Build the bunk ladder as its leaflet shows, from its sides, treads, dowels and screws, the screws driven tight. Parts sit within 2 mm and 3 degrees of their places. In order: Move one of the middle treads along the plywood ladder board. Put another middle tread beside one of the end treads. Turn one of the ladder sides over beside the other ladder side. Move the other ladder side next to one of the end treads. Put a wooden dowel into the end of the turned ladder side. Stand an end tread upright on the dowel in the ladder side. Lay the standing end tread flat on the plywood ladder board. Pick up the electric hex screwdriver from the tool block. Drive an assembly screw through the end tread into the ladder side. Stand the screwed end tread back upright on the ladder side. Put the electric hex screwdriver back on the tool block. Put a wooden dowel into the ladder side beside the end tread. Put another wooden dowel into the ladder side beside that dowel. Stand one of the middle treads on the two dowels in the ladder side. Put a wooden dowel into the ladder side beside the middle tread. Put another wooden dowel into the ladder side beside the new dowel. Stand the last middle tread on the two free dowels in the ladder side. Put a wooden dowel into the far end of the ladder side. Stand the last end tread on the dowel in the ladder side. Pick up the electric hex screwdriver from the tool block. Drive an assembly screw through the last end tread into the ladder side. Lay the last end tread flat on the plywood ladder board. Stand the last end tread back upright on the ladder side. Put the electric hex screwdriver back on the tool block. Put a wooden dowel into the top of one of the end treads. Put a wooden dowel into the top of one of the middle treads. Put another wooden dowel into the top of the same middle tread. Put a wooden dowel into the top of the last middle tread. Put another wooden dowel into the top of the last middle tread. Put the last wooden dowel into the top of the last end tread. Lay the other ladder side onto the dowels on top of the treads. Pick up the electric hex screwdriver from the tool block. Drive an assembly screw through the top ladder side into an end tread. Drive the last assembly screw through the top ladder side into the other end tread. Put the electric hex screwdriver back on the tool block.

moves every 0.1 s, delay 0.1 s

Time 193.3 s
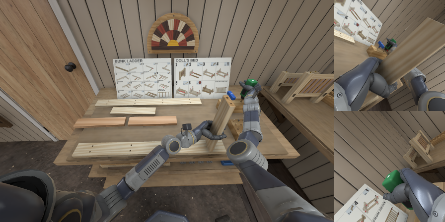C545 R621601416476503597596485524000t514527627i521548616m505537608r488542613l473552605e567602295 L563613328596512475474503403021t523472621i520430622m504443620r488433620l473415609e450637269 E510544

Rt499506499i500496498m500499499r500499499l502498499 Lr500496501
R499498497t500499500i500501500m500501500r500501500l500501500 Lr500506499
Rt500498500i500501501m500502501r499502500l499501500
Rt500498500i500502501m500503501r499502500l501502501
Rt500498500i500502501m500504501r499502500l502503501 Lt503455476r500494501
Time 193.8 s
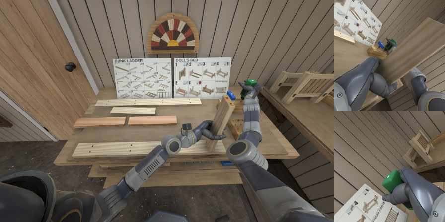C545 R621602416476503597596485524008t514522627i522552617m505539609r487544614l472555605e567602295 L563613328596512475474503403021t523472621i520430622m504443620r488434620l473416609e450637269 E510544

Rt500491499i501519506m500519510r497515504l501513503
Rt501487498i501530508m500532514r498531507l503524504
Rt501480497i500545506m499541514r498536507l502533502 Lr500507498
Rt501477497i498538500m499537507r500531505l501527498
R499500497t500478498i498524498m499534503r502531502l500518495
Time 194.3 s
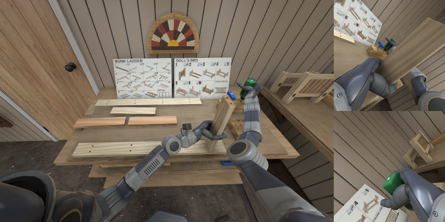C545 R621601416476503597596485524073t515502624i522597626m504582625r484582622l472589609e567602295 L563613328596512475474503403021t524472621i520430622m504443620r488433620l473416609e450637269 E510544

R501500493t502486499i499508499r502518502l499515493 Lr500496502
R503499486t502493499i500501500m500514500r502515499l500513494 Lr500493502
R505497478t500499499i500499500r502508498
R505496473t498500500m500503500l500506497 Lr500501500
R504497474t498500500i500503499 Lr500508498
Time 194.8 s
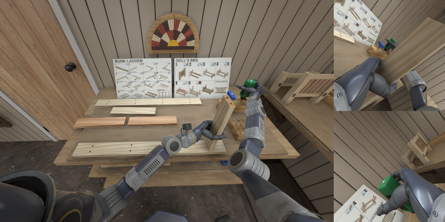C545 R624602409476504597596484524096t516488623i521602626m504605625r487606622l472603603e571612286 L563613328596512475474503403021t524472621i520430622m504443620r488428622l473416609e450637269 E510544

R502497477m500501500r500501500
R501496480e507513483 Lr500499500
R501496480e492511491 Lr500493502
R503496474e485512492
R505497471e487513490 Lr500502500l501505501
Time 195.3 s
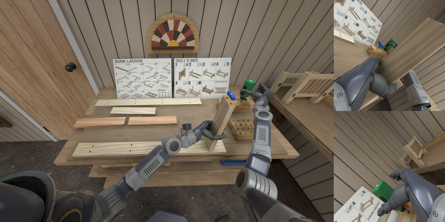C545 R626601397476504597596485524096t515488623i521604625m504606625r488607622l472604602e572621277 L563614328596512475474503403021t524472621i520430622m504443620r488428622l473416609e450637269 E510544

R504497477e493509491 Lr500508498
R502498486e497505495
R500498494e499501498 Lr500496500
hold
hold
